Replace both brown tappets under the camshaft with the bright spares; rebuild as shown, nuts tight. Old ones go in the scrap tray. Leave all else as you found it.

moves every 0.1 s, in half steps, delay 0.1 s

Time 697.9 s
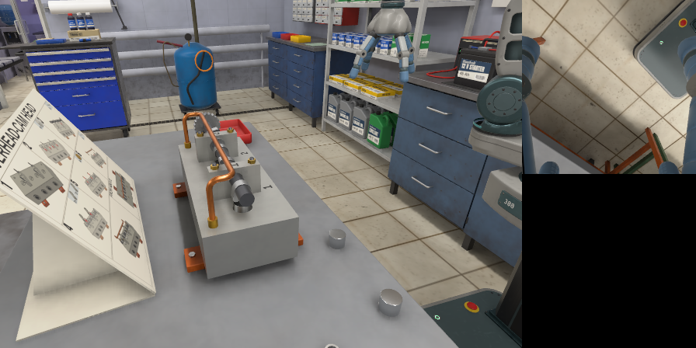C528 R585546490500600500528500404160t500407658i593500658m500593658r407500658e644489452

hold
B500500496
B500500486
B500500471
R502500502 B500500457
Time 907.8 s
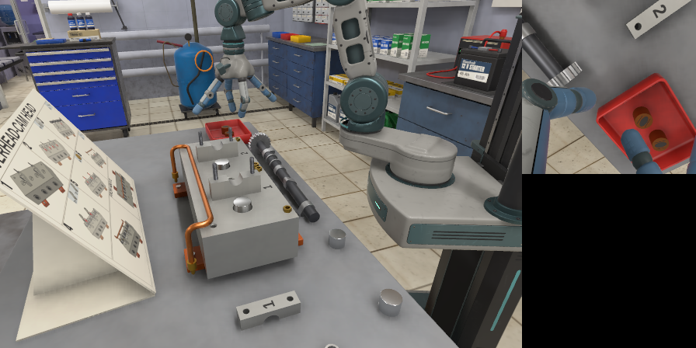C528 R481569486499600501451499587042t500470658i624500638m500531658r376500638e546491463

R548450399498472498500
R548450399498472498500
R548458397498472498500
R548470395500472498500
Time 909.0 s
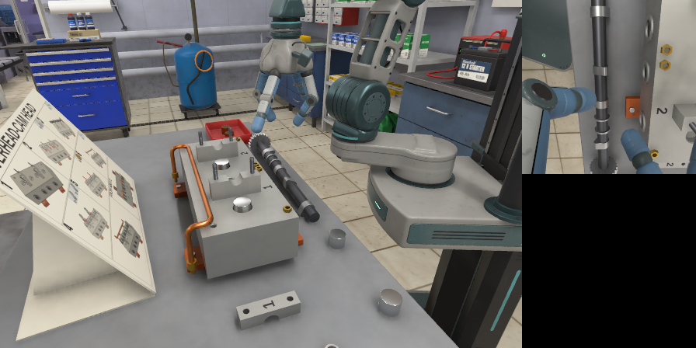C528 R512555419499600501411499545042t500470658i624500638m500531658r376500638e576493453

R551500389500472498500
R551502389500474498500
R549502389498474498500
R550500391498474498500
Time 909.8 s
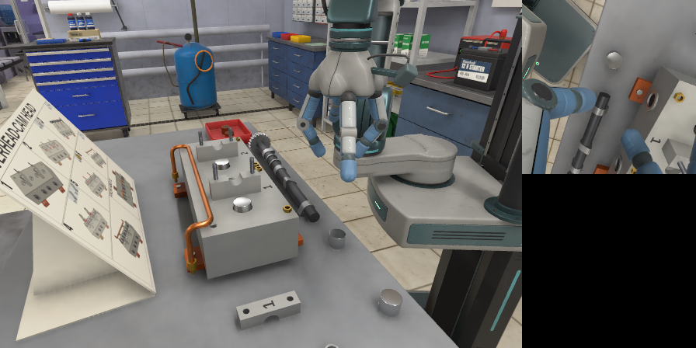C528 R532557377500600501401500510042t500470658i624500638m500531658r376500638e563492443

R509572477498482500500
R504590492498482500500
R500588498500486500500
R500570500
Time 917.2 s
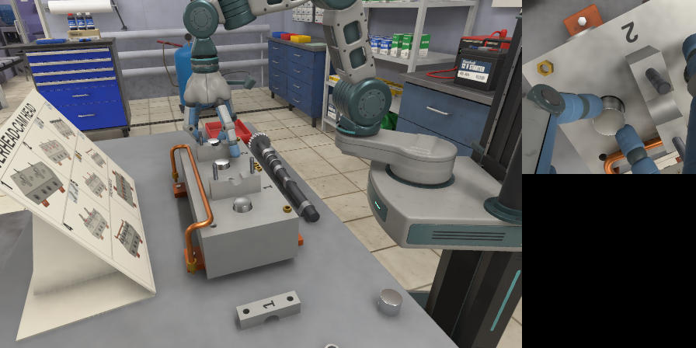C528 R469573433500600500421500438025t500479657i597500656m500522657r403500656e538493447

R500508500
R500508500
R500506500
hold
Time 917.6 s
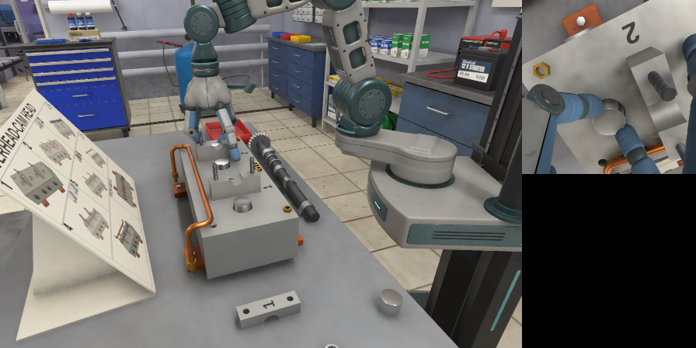C528 R469574433500600500421500438025t500479657i597500656m500522657r403500656e538493447

hold
Rt500507498m500489495
Rt500499500m500499500
Rt500498500m500502500
Rt500496500m500504500
Rt500493500i508500496m500507500r492500496
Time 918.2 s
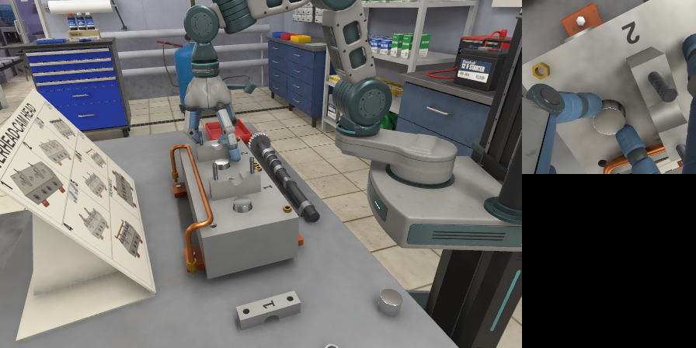C528 R469575433500600500421500439028t500477657i597500656m500523657r403500656e538493447

Rt500492500i515500492m500508500r485500491
Rt500492500i517500490m500508500r485500491
Ri514500490m500506500r486500490
R500500500t500497500i509500493m500504500r487500490
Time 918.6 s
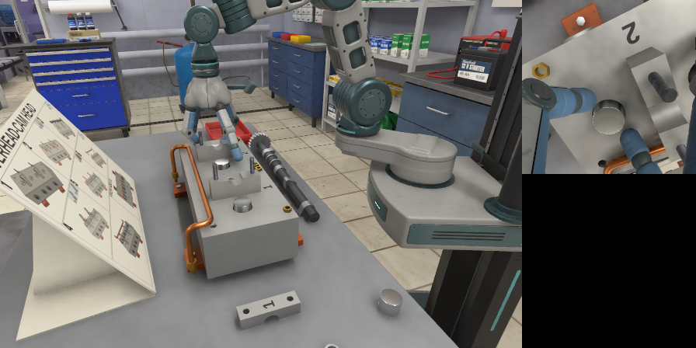C528 R469575433500600500421500438042t500469657i609500650m500530657r391500650e537493447

Rt500502499i510500492m500497499r489500491
R500490500t500508497i503500498m500487496r498500498
R500474500t500514495i494500504m500479492r505500504
R500452500t500512496i493500505m500481492r507500505
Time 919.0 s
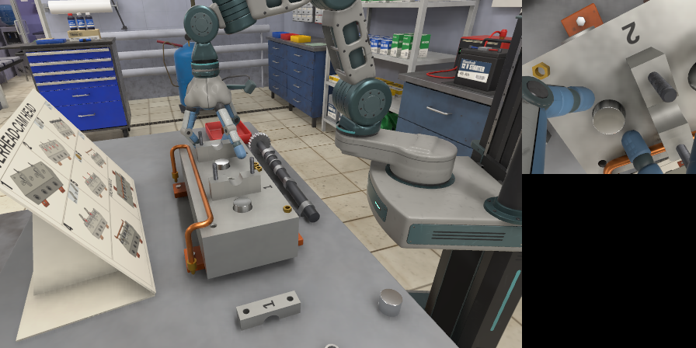C528 R469574433500600500421500439040t500470656i621500641m500529656r379500640e538493447

R500434500t500496503i505500496m500504503r496500497
R500428500t500490505m500515507r493500494
R500434500i508500493
R500452500
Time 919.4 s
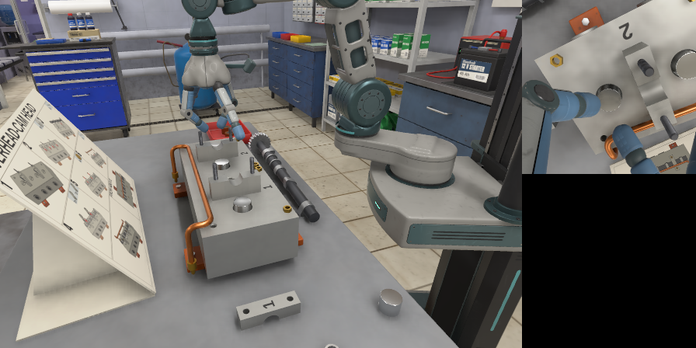C528 R469562433500600500421500438030t500473656i621500641m500522655r379500641e540492447

hold
hold
hold
R500500500
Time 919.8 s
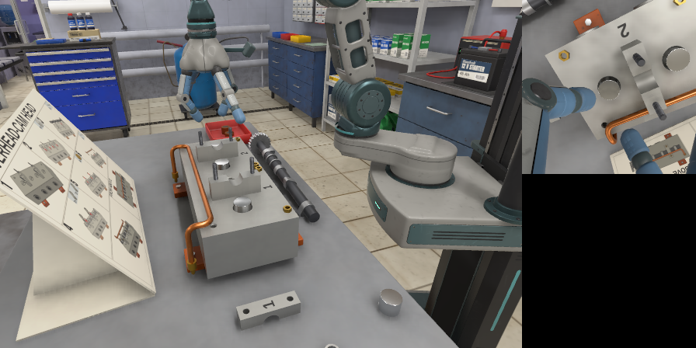C528 R469555433500600500421500439042t500469658i624500638m500530658r376500638e540492446

R504500496
R519500477500504500500
R537500452500510500500
R554498429500516500500
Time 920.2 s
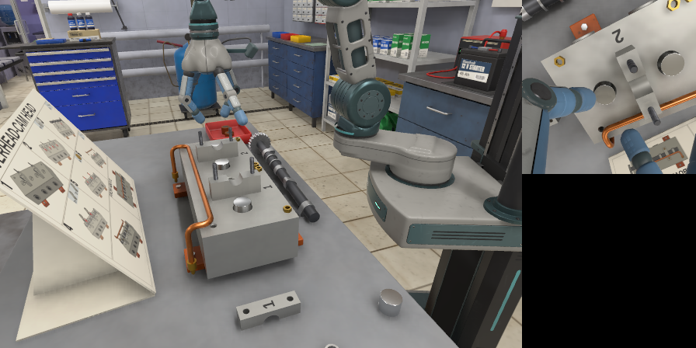C528 R471556430500600500420500440042t500469658i624500638m500530658r376500638e541491446

R565498416500518500500
R571498410500518500500
R573500408498518498500
R573500408498518498500
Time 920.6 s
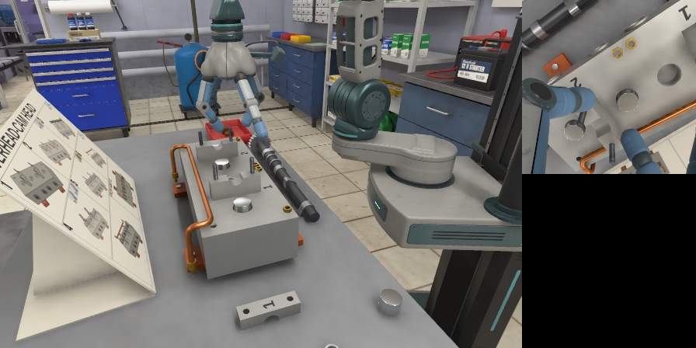C528 R485555412499600501413500451042t500469658i624500638m500530658r376500638e550489443

R573500408498518498500
R573500408500520498500e511498489
R571500408500520498500e503500486
R571500408498518498500
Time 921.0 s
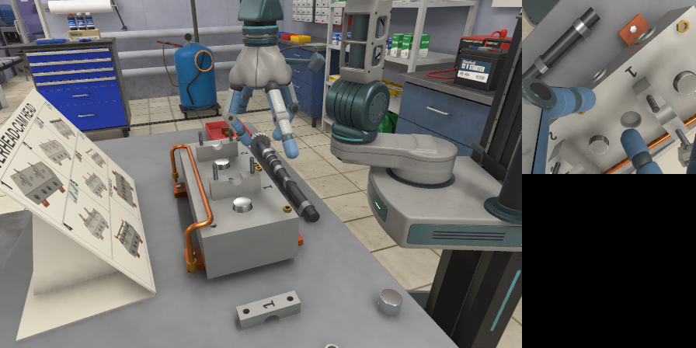C528 R501556392500600501406500465042t500469658i624500638m500530658r376500638e555489440

R573500408498518498500
R573502408500518500500
R571502408500518500500
R571508408498518498500
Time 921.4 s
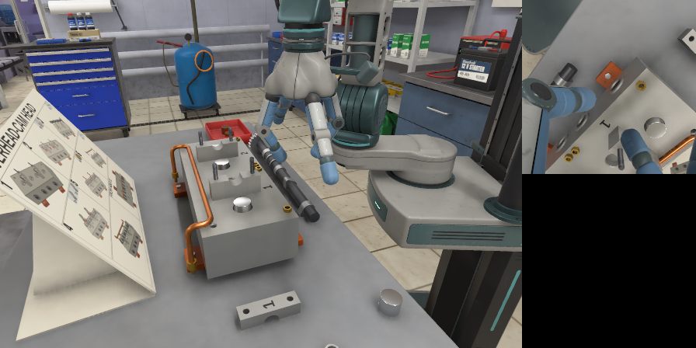C528 R514556376499600501403500476042t500469658i624500638m500530658r376500638e555489435

R569514410498518498500
R569530414498518498500
R567544416498518498500
R565550418498518500500
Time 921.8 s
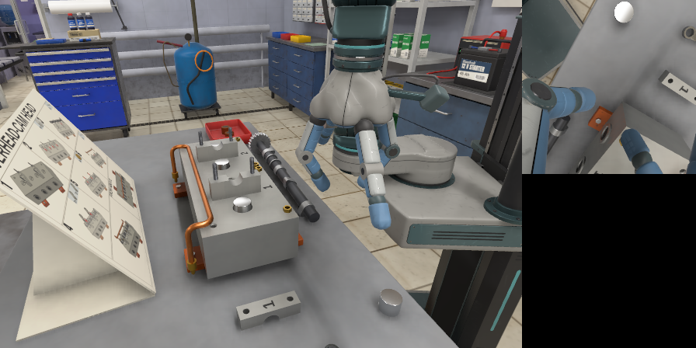C528 R531560354500600500400500492042t500469658i624500638m500530658r376500638e553489424

R561552420500518500500
R556556429500518498500
R545558441498516498500
R526556466498512500500
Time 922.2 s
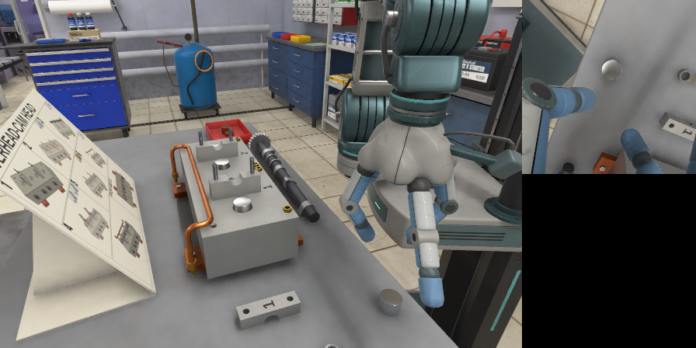C528 R543572338500600501400500505042t500469658i624500638m500530658r376500638e553489409

R509548487498506500500
R502528498
hold
R500500500498500500500
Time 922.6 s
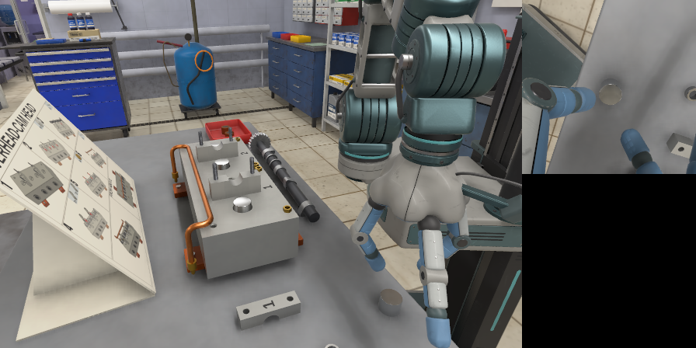C528 R546580335500600501400500510042t500469658i624500638m500530658r376500638e554490402

hold
hold
R496524500
R496548500
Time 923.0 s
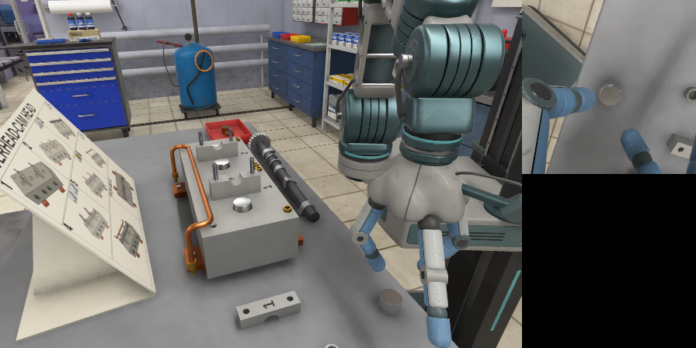C528 R546580335500600500400500510042t500469658i624500638m500530658r376500638e554490403

R496560500
R498560502
R498548502
R498534500
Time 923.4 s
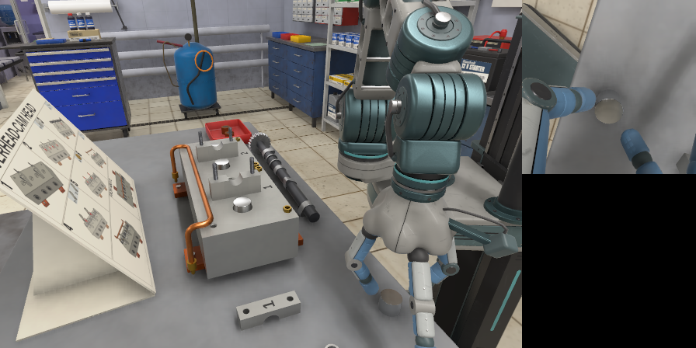C528 R545593335500600500400500510042t500469658i624500638m500530658r376500638e553492398

R500518500
hold
hold
Rt500505500m500495500
hold
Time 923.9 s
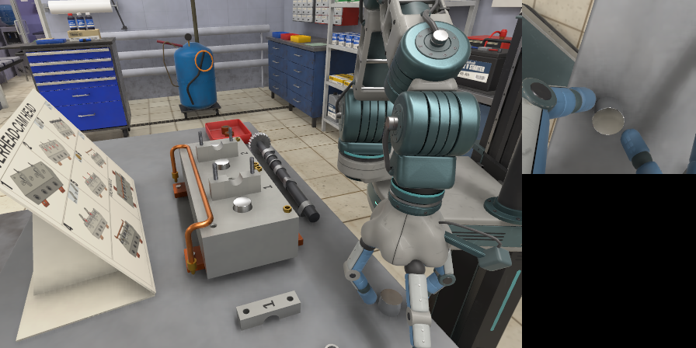C528 R545596335500600500400500510042t500469658i624500638m500530658r376500638e552492396

Rt500505500m500495500
Rt500505500m500495500
Rt500505500m500495500
Rt500505500m500495500
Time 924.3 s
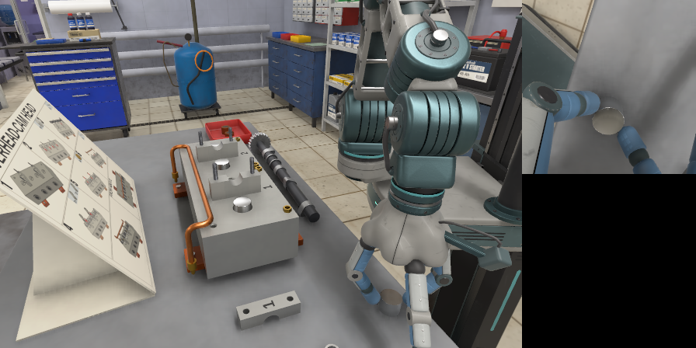C528 R545596335500600500400500510030t500475658i624500638m500525658r376500638e552492396

Rt500503498m500496498
Rt500508496i498500502m500488494r502500502
Rt500513493i494500505m500480489r504500504
Rt500514493i493500506m500478488r506500505
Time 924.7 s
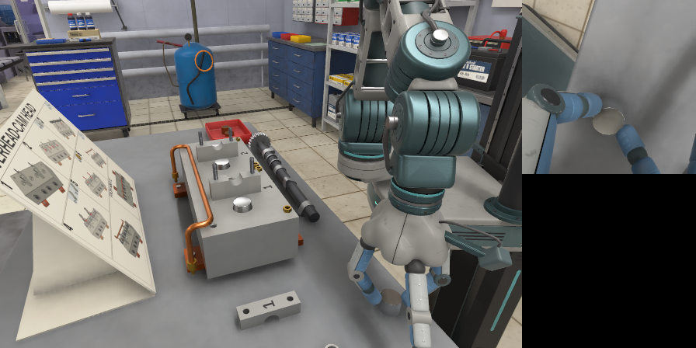C528 R545596335500600500400500510026t500478657i624500639m500523658r376500638e552492396

Ri493500506r507500505
Ri493500505m500479489r507500505
Ri493500505r507500505
Ri493500505r507500505
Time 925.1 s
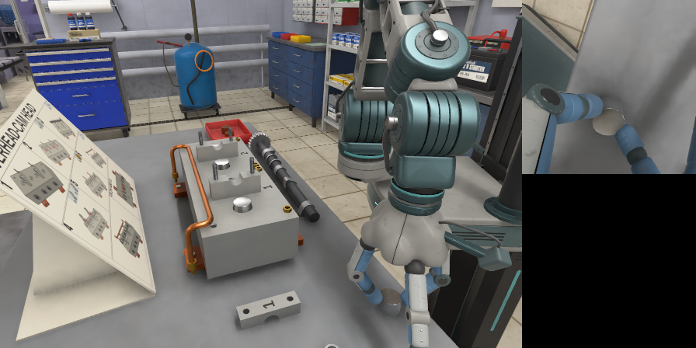C528 R545596335500600500400500510025t500479657i616500645m500522657r384500644e552492396

Rt500513494i493500505r507500504
Ri493500505r507500504
R500486502
R500462502i499500500r504500503
